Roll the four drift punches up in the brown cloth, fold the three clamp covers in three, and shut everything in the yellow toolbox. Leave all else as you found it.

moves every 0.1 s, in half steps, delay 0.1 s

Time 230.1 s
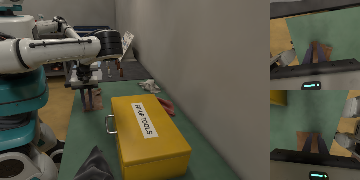C528 R439626428500600500403500474022e481529372 L426626486500600501597500525015e373530531

R498516500 L500518500
R500520500 L498520500
R498522498 L496522499
R498524498 L494522499
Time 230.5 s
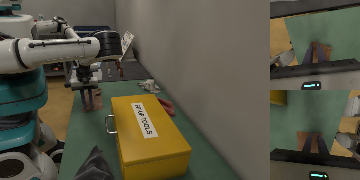C528 R439627428501600502403501475022e481529373 L427627486502600501597498525016e373530531

L494522499
hold
R497524495
hold
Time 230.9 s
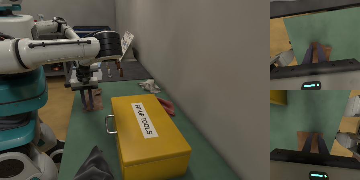C528 R439627428501600502403502475022e481529372 L427627487502600501597497525016e373530531

hold
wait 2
R497520493 L490518496
R497518493 L490514496
R497512493 L492510497
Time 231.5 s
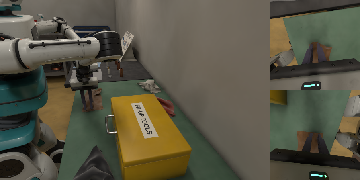C528 R439627428501600503403502475022e481529372 L427627487502600501597497525016e373530531

R499506494 L492504499
R499500496 L494500499
R499494496 L496494499
R500490498 L500486500
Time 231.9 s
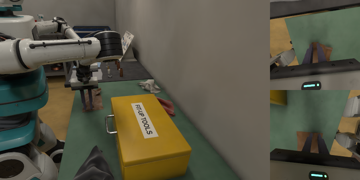C528 R439626428500600501403500474022e481529372 L426627487501600501597499525016e372530531

R500486500 L500486500
R500490500 L500490500
R500494498 L500494500
hold
